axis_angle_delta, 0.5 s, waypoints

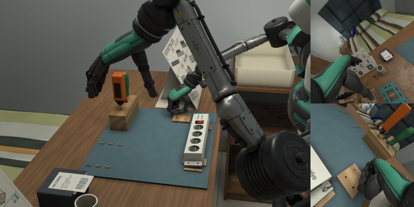R 499 -417 17, 0 0 -100, 93 37 0, 0, tips 18 35 107, 19 53 108, 6 44 67, -10 41 59, -21 41 54. L 496 299 462, 1 -1 -100, -100 0 -1, 96, tips 15 12 123, 21 -106 124, 4 -106 125, -13 -107 122, -28 -104 102. Base. Camera 287 948 775, 20 -87 -45, -98 -20 -3

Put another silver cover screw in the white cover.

right position: -0.1 0.1 2.6; rotation: -0.03 0.08 1.00 1.0; gripper: 0.0; thumb: 0.1 0.4 -0.2; index: 0.0 -0.3 -0.2; middle: 0.0 0.0 0.0; ring: 0.0 0.0 0.0; little: 0.0 0.0 0.0
left position: 0.0 0.0 0.0
base: 0.0 0.0 0.0
